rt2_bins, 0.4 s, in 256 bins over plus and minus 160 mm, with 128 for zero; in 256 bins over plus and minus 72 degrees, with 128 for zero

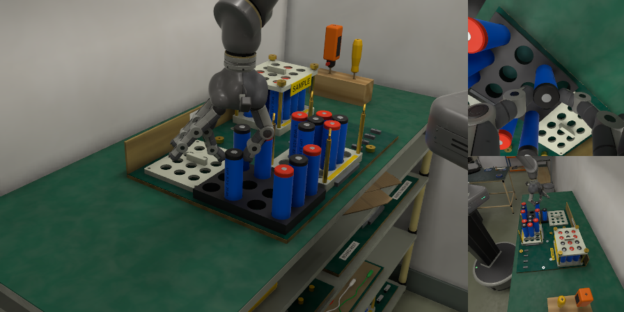R 445 354 138, 1 3 -100, 43 90 4, 31, tips 0 -28 175, 30 119 162, 0 26 177, -30 117 164. Base. Camera -393 843 623, 77 -45 -45, -50 -87 2

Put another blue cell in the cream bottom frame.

0 128 128 161 128 128 128 229 128 129 128 128 119 134 128 128 128 128 125 130 128 128 128
